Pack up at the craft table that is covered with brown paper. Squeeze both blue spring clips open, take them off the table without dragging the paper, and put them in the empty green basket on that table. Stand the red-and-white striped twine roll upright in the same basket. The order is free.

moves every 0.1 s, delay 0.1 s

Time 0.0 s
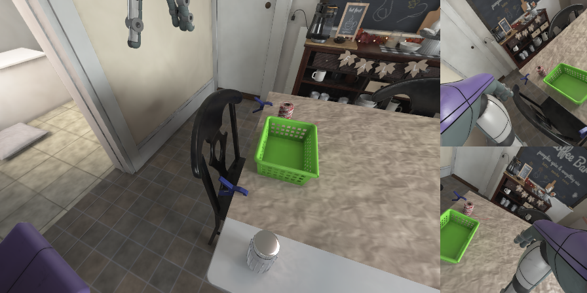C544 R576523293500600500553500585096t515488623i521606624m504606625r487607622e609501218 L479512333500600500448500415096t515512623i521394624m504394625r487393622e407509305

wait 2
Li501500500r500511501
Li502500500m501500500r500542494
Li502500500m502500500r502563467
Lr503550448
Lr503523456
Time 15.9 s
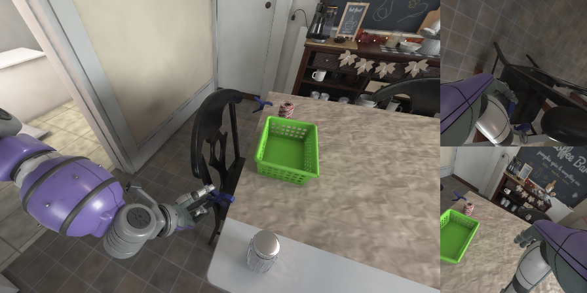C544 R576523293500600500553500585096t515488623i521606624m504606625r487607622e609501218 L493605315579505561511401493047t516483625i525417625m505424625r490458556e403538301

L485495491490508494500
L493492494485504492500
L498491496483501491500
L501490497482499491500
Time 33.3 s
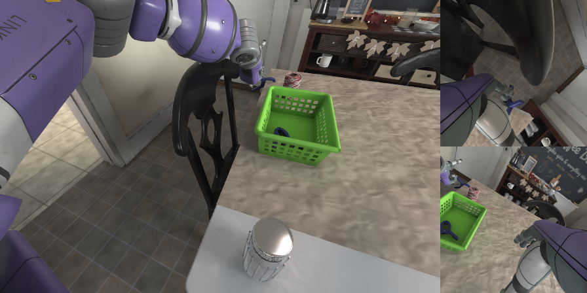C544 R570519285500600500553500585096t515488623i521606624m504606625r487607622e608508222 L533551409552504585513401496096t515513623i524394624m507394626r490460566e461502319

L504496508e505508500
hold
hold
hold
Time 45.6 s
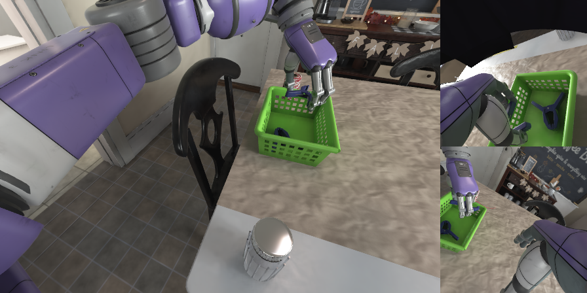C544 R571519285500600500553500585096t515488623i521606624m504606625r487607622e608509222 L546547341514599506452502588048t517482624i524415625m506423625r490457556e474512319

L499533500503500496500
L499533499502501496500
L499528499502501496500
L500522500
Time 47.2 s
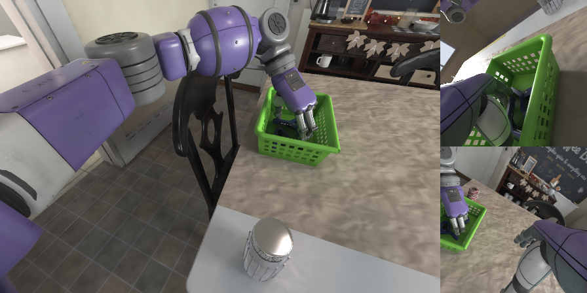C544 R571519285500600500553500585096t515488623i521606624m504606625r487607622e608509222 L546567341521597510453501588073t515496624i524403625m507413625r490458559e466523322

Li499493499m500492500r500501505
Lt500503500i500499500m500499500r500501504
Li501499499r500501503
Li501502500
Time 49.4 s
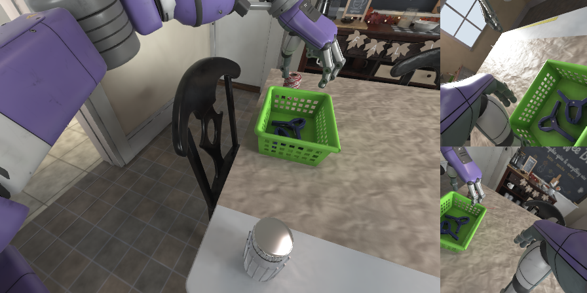C544 R570519285500600500553500585096t515488623i521606624m504606625r487607622e608509222 L548537350520596519417506556066t515493625i523412626m507412625r490460565e459507321

L506496522499481499500
L506499523499480500500
L506501523500481500500
L507502524501481499500
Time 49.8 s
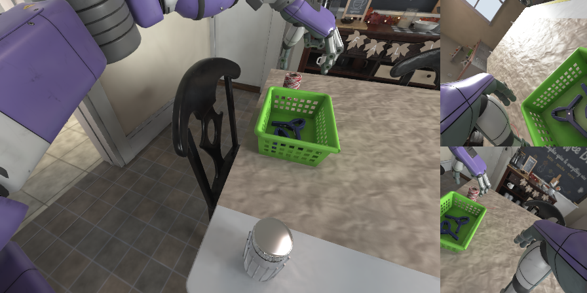C544 R571519285500600500553500585096t515488623i521606624m504606625r487607622e608509222 L551535359514596523405507529073t515497625i523409625m507409625r490460566e460505320

L507505524500481499500
L507507525500481499500
L506508525500481499500e514496498
L506509524500481500500
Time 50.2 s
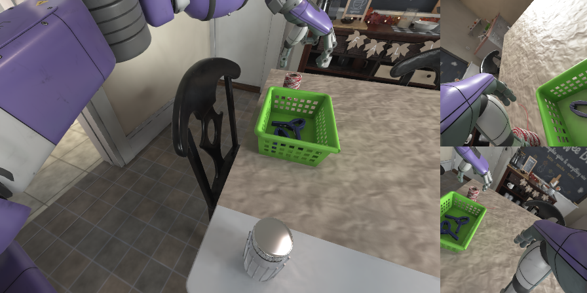C544 R571519285500600500553500585096t515488623i521606624m504606625r487607622e608509222 L553537370508596526400508501073t515497625i523409625m507409625r490460566e465505320

L506511524500482500500
L507513524500483499500
L507515524500483499500
L506514521500485500500
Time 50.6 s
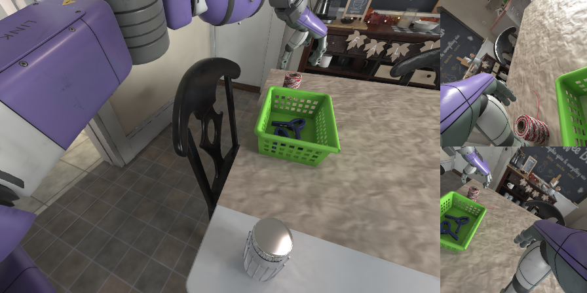C544 R571519285500600500553500585096t515488623i521606624m504606625r487607622e608509222 L556542380502596527404509475073t515497625i523409625m507409625r490460566e473505318

L504510513501491500500
L501504505501497500500
hold
hold
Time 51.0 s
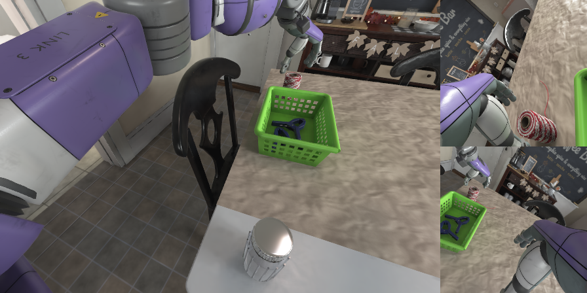C544 R571519285500600500553500585096t515488623i521606624m504606625r487607622e608509222 L557546386498596527408509461073t515497625i523409625m507409625r490460566e480507316

L501507500t500498500i500502500m500503500
L501515500i500501500m500502500
L501520500500500501500t500492500i500504500m500505500r500500498
L500520500t500497500i500504500m500503500r499500500
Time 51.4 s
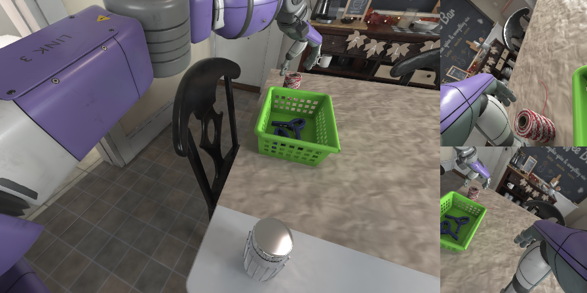C544 R571519285500600500553500585096t515488623i521606624m504606625r487607622e608509222 L557549386498596527408509462070t515496625i523410625m507411625r490460566e480508317

L501516500t500496500i500503500m500503500r499500500
L500512500t500489499i500506500m500506499r500500498
Lt500501500i500501500m500499500r501500501
L500502500m500498501
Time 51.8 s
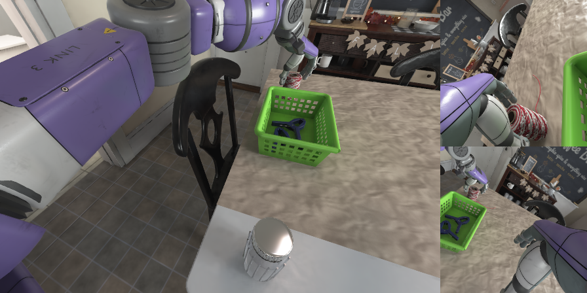C544 R571519285500600500553500585096t515488623i521606624m504606625r487607622e608509222 L557556386497596527408508461059t515489625i523414625m507416625r489460565e480512317

Lm500497501
Lt500496500i500505500m500505500
Lt500496500i500505500m500505500
Lt500496500m500505500
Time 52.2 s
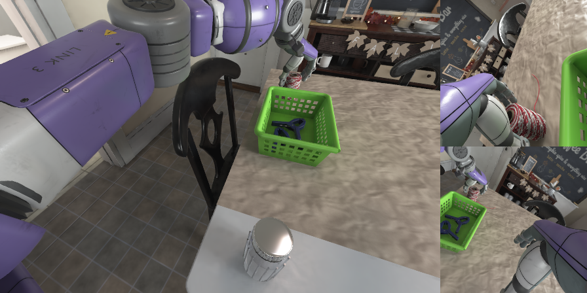C544 R571519285500600500553500585096t515488623i521606624m504606625r487607622e608509222 L557556386497596527408508461061t515491625i523416625m507415625r490460566e480512318

Lt500496500i500505500m500505500
Li500505500m500505500
Lt500496500i500505500m500505500
Lt500496500i500505500m500505500
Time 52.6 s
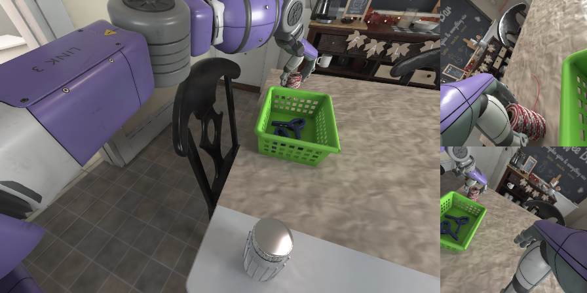C544 R571519285500600500553500585096t515488623i521606624m504606625r487607622e608509222 L557556386497596527408508461048t515486625i523422626m507422625r490460566e480512318

Lt499500500i500505500m500505500
Lt500497499i500502499m500502499r500500499
Lt501488498i500504499m500504498r500500497
Lt502480497i499506499m500506498
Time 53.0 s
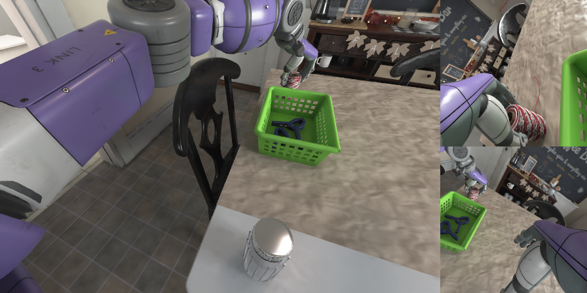C544 R571519285500600500553500585096t515488623i521606624m504606625r487607622e608509222 L557556386497596527408508462045t515486625i523426626m507426626r490460566e480512318

Lt501480497i499508499m499508498r500500497
Lt501480497i499510499m499510498r500500497
Li499511498
Lt501481496r500500497
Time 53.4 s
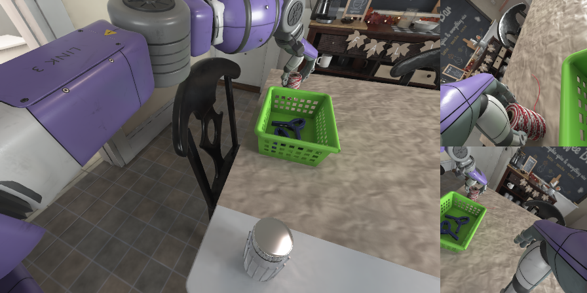C544 R571519285500600500553500585096t515488623i521606624m504606625r487607622e608509222 L557556386497596527408508462042t516483624i523425625m506425625r490460562e480512318

Lr500500497
hold
L500497500r500499497
L499491500500500499500
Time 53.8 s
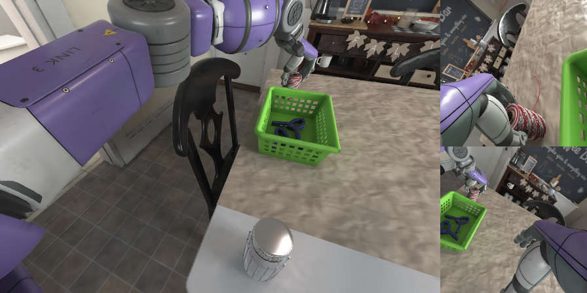C544 R571519285500600500553500585096t515488623i521606624m504606625r487607622e608509222 L557556386497596527408508461042t515483624i523426625m506426625r490460559e480512318

L499482499e498488499
L499472498r499499499
L499462496500501500500
L497455493500502500500
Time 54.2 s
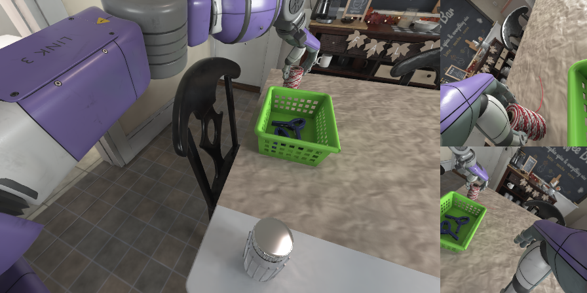C544 R571519285500600500553500585096t515488623i521606624m504606625r487607622e608509222 L557549386498596527408509461042t515483624i523426625m506426625r490458557e479508317

L496451490500502500500
L494449487500503500500
L493450483500504500500e491473494
L492452480500504500500e488472493
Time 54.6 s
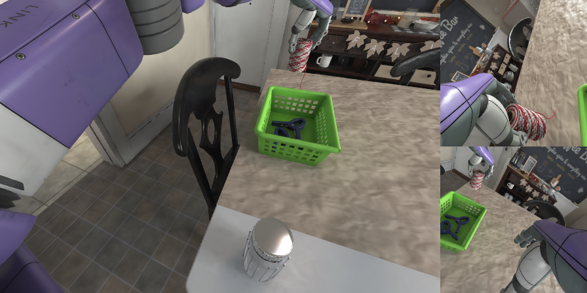C544 R571519285500600500553500585096t515488623i521606624m504606625r487607622e608509222 L555529382499596527407509465042t515483624i523426625m506426625r489458556e478499315

L490456476500504500500e483478496
L488462472500506501500e480488500
L487471470500507501500e477496503
L487479469499507500500e476501505
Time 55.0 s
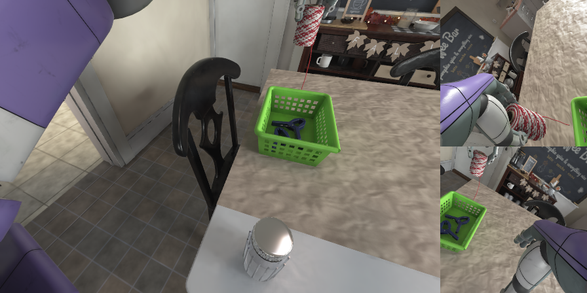C544 R571519285500600500553500585096t515488623i521606624m504606625r487607622e608509222 L551510372501596528405509471042t515483624i523426625m506426625r489458556e470490314

L487487469499506500500e475507506
L489496473499505500500e479509506
L492502479500505500500e484511506
L494506486e488511505
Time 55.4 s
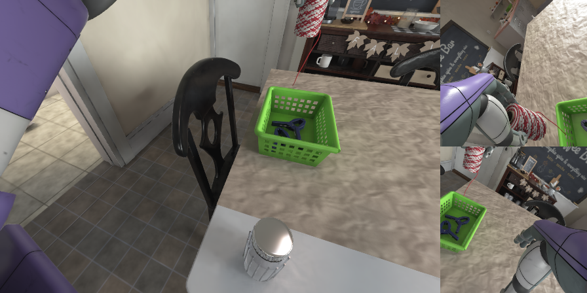C544 R571519285500600500553500585096t515488623i521606624m504606625r487607622e608509222 L546504359503596528402509480042t515483624i523426625m506426625r489458556e460492316

L497506492499502500500
L499503497
hold
hold
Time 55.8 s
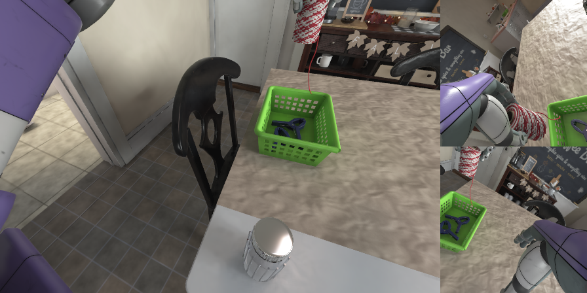C544 R570519285500600500553500585096t515488623i521606624m504606625r487607622e608509222 L545506355504596527402509484042t515483624i523426625m506426625r489458556e457495317

hold
hold
hold
Lt500480496m500509497r500499499
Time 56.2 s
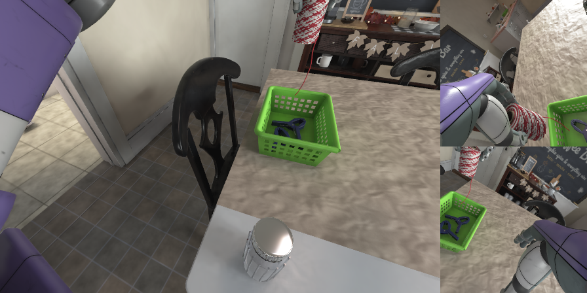C544 R570519285500600500553500585096t515488623i521606624m504606625r487607622e608509222 L545506355504596527402509483042t515483624i523426625m506426625r489458556e457495317

L500500500
hold
hold
hold
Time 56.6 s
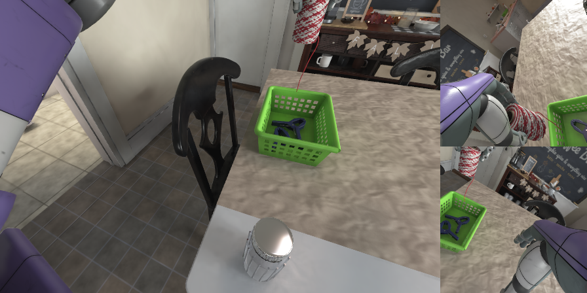C544 R570519285500600500553500585096t515488623i521606624m504606625r487607622e608509222 L545506355504596527402509484042t515483624i523426625m506426625r489457555e457495317

hold
hold
hold
hold
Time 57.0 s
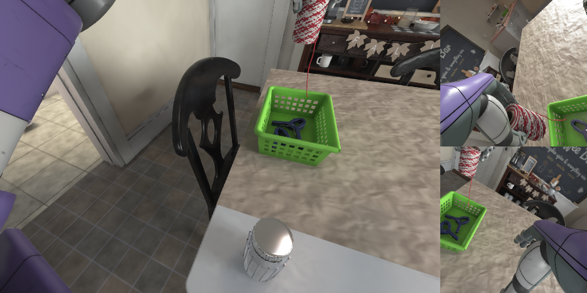C544 R570519285500600500553500585096t515488623i521606624m504606625r487607622e608509222 L545506355504596527402509484042t515483624i523426625m506426625r489457555e457495317

hold
hold
hold
hold
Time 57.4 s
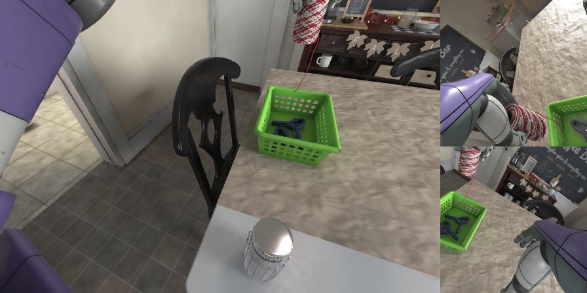C544 R570519285500600500553500585096t515488623i521606624m504606625r487607622e608509222 L545506355504596527402509483042t515483624i523426625m506426625r489457555e457495317

hold
hold
hold
hold
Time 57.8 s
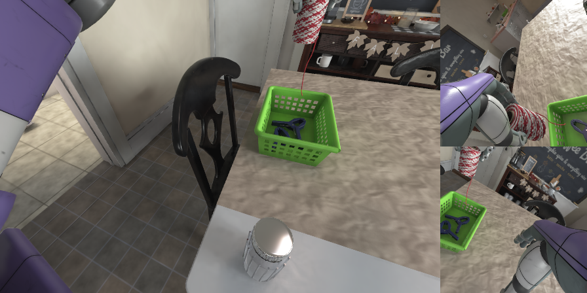C544 R571519285500600500553500585096t515488623i521606624m504606625r487607622e608509222 L545506355504596527402509483042t515483624i523426625m506426625r489457555e457495317

hold
hold
hold
hold
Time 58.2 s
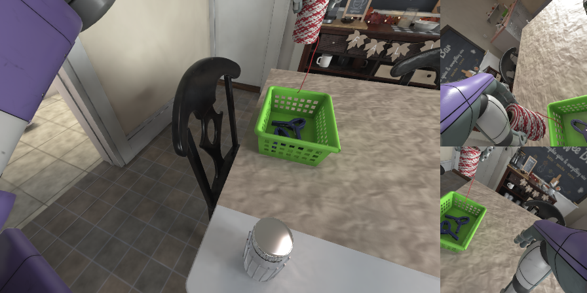C544 R571519285500600500553500585096t515488623i521606624m504606625r487607622e608509222 L545506355504596527402509483042t515483624i523426625m506426625r489457555e457495317

hold
hold
L499506497500499501500e500508503
L498513494e496515505
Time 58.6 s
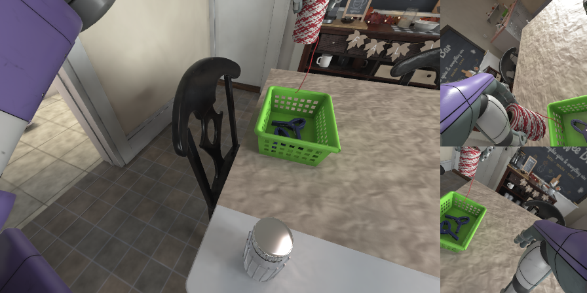C544 R570519285500600500553500585096t515488623i521606624m504606625r487607622e608509222 L545506355504596527402509483042t515483624i523426625m506426625r489457555e457495317

L497523489e487516505
L496531484
L496538482
L496540485
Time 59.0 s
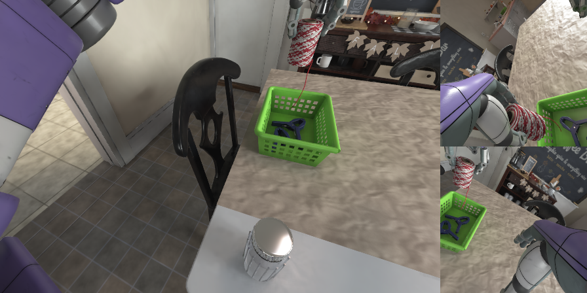C544 R571519285500600500553500585096t515488623i521606624m504606625r487607622e608509222 L543517350503596527402508483042t515483624i523426625m506426625r489457555e453501320

L498540491
L500539499
L502536508t502480496e496515502
L503533514e501512502
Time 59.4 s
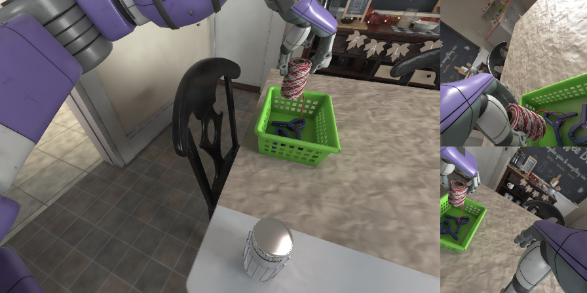C544 R571519285500600500553500585096t515488623i521606624m504606625r487607622e608509222 L543534347503596527402508483042t515483624i523426625m506426625r489457555e447510321

L503528517
L503525515
L503521512
L502519508
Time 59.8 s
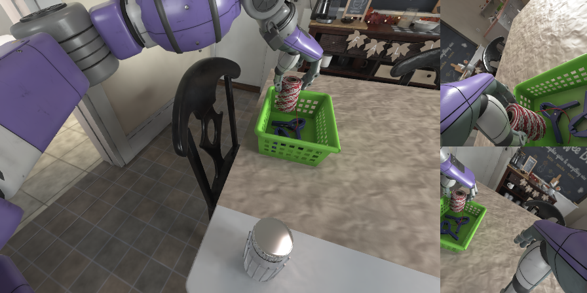C544 R571519285500600500553500585096t515488623i521606624m504606625r487607622e608509222 L544546354503596527402508483042t515483624i523426625m506426625r489457555e447515322

L501517504
L500514501
L500512500
L500509500
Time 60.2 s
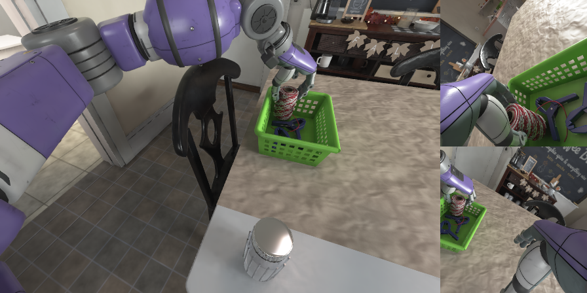C544 R571519285500600500553500585096t515488623i521606624m504606625r487607622e608509222 L544553355503596527402508483042t515483624i523426625m506426625r489457555e448519322

L500507500
L500505500
hold
hold
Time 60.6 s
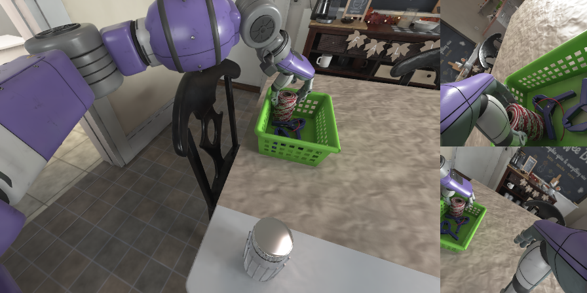C544 R571519285500600500553500585096t515488623i521606624m504606625r487607622e608509222 L545556355503596527402508483042t515483624i523426625m506426625r489457555e447521322

hold
Lt501485498i499508499m500507499
Lt500495500i500503500m500502500
Lt500501500i500499500m500499500
Lt500501500i500499500
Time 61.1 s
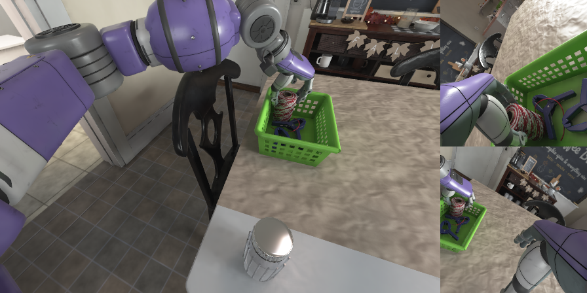C544 R571519285500600500553500585096t515488623i521606624m504606625r487607622e608509222 L545556355503596527402508483043t515484625i523425626m506426626r489457555e447521322

Lt500501500i500498500m500498500
Lt500502500i500498500m500498500
Lt500504500i500496500m500495500r500501502
Lt500503500i500496500r500501505
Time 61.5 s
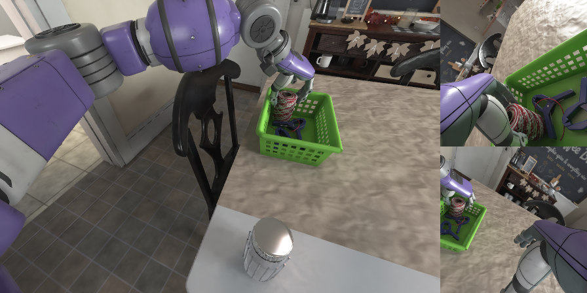C544 R571519285500600500553500585096t515488623i521606624m504606625r487607622e608509222 L545556355503596527402508483047t515486625i523423626m506424626r489457555e448521322

Lt500501500r500501505
Lr500501505
Lt500499500r500501505
L500495500r501501505
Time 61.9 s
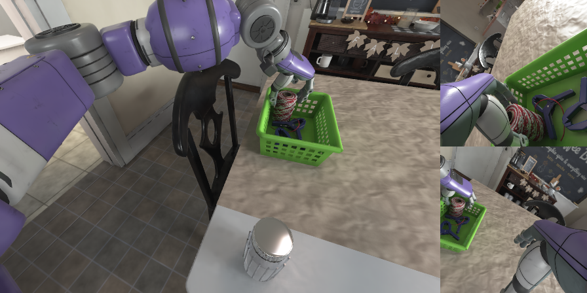C544 R571519285500600500553500585096t515488623i521606624m504606625r487607622e608509222 L545556355503596527402508483053t515488625i523419626m506419625r489458561e447521322

L500489500
L500480500
L500474499t500503500i500497500m500497500e501484499
L499466498t500508500i500492500m500492500
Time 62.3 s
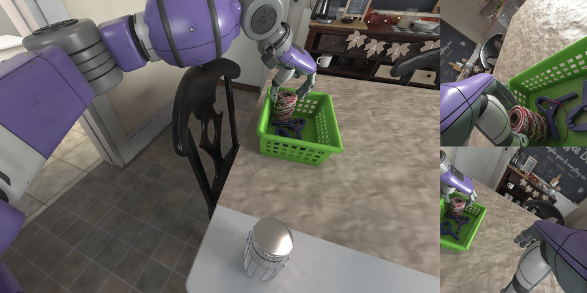C544 R571519285500600500553500585096t515488623i521606624m504606625r487607622e608509222 L544551355503596527402508483053t515487625i523419626m506419625r490459566e448519322

L497459497t500503500i500498500m500498500
L492457494t500506500i500495500m500495500
L487458491
L484464489t500509500i500491500m500491500
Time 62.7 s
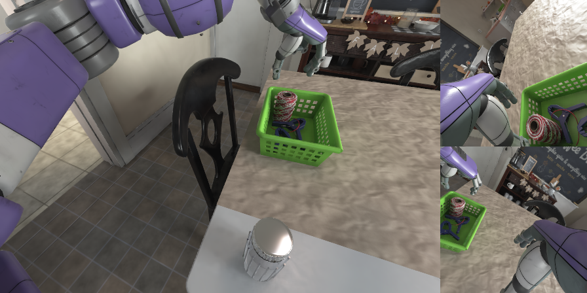C544 R571519285500600500553500585096t515488623i521606624m504606625r487607622e608509222 L543535354503596527402508483063t515492625i523414626m506414626r490459566e448511321

L483470488t500509500i500491500m500491500
L484480490
L488488493
L494494497
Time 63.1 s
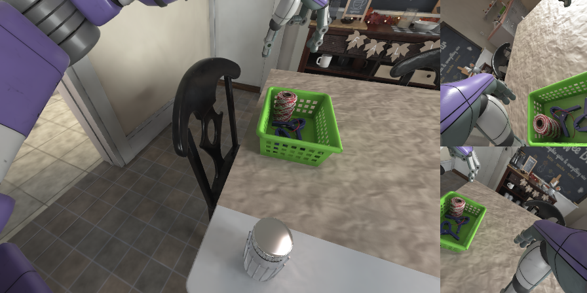C544 R571519285500600500553500585096t515488623i521606624m504606625r487607622e608509222 L536522349504596527402509483084t515503625i524404626m506404626r490459566e444507320

hold
hold
hold
hold
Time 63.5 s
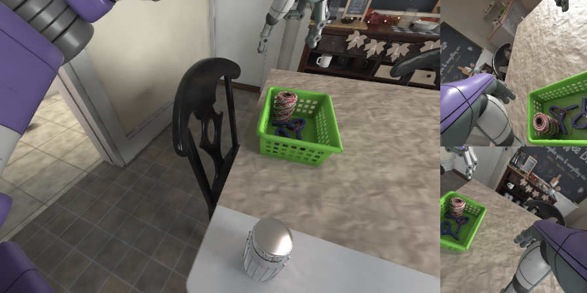C544 R571519285500600500553500585096t515488623i521606624m504606625r487607622e608509222 L534521348503596527402508483085t515504625i524403626m506403626r490459566e442506320

hold
hold
hold
hold
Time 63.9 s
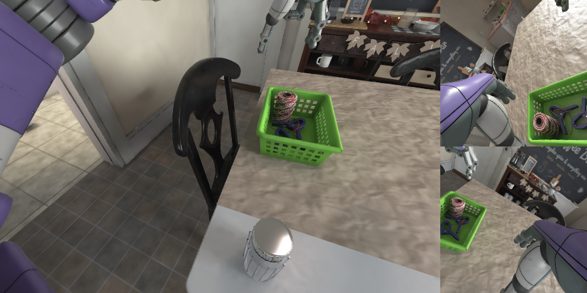C544 R571519285500600500553500585096t515488623i521606624m504606625r487607622e608509222 L534521348503596527402508483085t515504625i524403626m506403626r490459566e443506320

hold
hold
hold
hold
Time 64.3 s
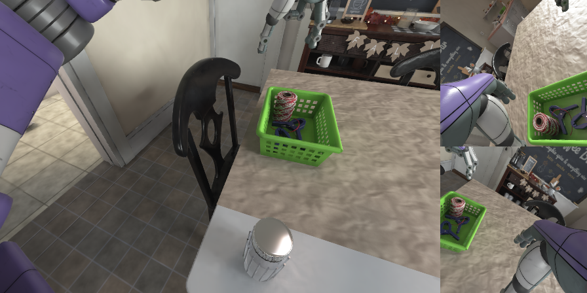C544 R571519285500600500553500585096t515488623i521606624m504606625r487607622e608509222 L534521348503596527402508483085t515504625i524403626m506403626r490459566e443506320

done
